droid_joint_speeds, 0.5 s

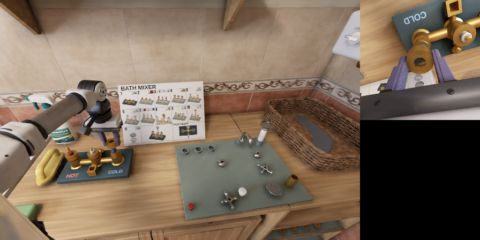R joints -106 107 93 88 72 87 -10, 512 487 1025, 0 0 -100, -48 88 0, 41. Torso joints 668. Base. Head 28 37. Camera 246 41 1473, 70 37 -61, 47 -88 0

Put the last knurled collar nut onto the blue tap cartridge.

[0.00, -0.06, 0.06, 0.01, 0.05, -0.06, -0.01, 0.71, 0.000, 0.000, 0.000, 0.000, 0.00, 0.00]
